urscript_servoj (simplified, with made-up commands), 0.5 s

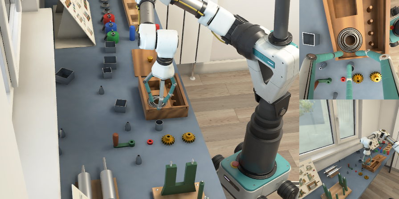R joints -41 134 63 112 -71 83 121, 496 -157 81, 4 -5 -100, -46 89 -6, 42, tips 0 -27 199, 25 14 200, -23 14 199. Torso joints 191. Base. Camera 1342 974 1287, -44 -62 -64, -83 56 3
servoj([-0.7198, 2.3448, 1.0955, 1.9474, -1.2342, 1.4492, 2.1180])
rq_move(194)
set_thumb([0.000, -0.027, 0.199])
set_index([0.025, 0.014, 0.200])
set_middle([-0.023, 0.014, 0.199])
set_torso([0.191])
set_base([0.000, 0.000, 0.0000])

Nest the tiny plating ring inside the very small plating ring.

servoj([-0.8156, 2.4746, 1.1262, 1.8053, -1.1863, 1.3943, 2.0489])
rq_move(193)
set_index([0.024, 0.014, 0.200])
set_middle([-0.024, 0.014, 0.199])
set_base([0.000, 0.000, -0.0004])
